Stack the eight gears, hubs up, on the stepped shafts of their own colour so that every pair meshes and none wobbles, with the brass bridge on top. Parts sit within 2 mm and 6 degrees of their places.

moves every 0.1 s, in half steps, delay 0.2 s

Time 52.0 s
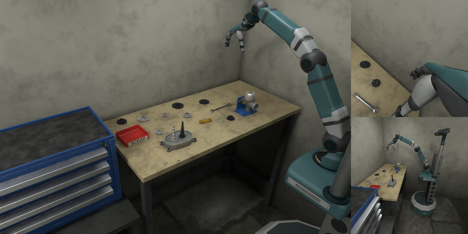C531 R581602602501600500445500583096t515488623i521606624m504606625e643591514

hold
B500500502
B500500506
B501500512
B502500519
B502500525
B502500531
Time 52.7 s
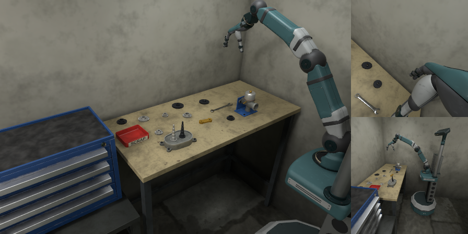C531 R577602600500600500442500582096t515488623i521606624m504606625e641591514

R499500498 B503500537
B503500542
R497500499 B504500548
B504500553
B504500558
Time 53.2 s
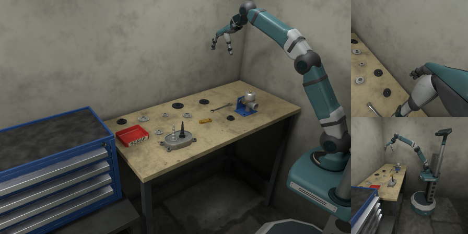C531 R558602585500600500431500573096t515488623i521606624m504606625e634591509

B504500562
B505500567
B506500571
R499500498 B506500574
R499500498 B506500578
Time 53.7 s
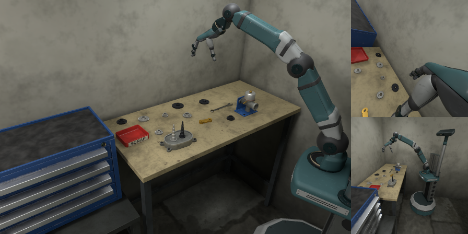C531 R531602556500600500416500555096t515488623i521606624m504606625e622591500

B506500581
B506500583
B507500585
B507501588
B507501589
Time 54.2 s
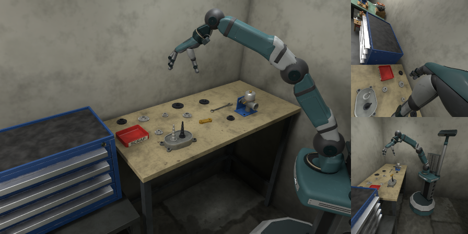C531 R506602507500600500403500525096t515488623i521606624m504606625e611591484

B507501590
B507501590
B507501589
B507501589
B507501588
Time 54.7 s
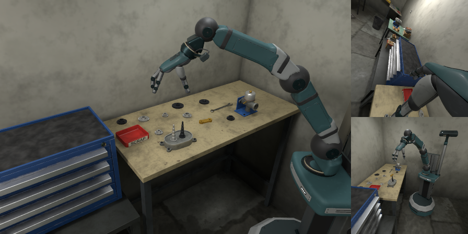C531 R498602457500600500400500496096t515488623i521606624m504606625e605591464

B506501587
B506501584
B506501582
B506501579
B506501576
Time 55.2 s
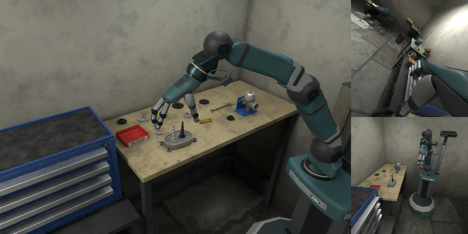C531 R507602400500600500407500463096t515488623i521606624m504606625e606591444

B506501572
B505501569
B505500565
B504500560
B504500555
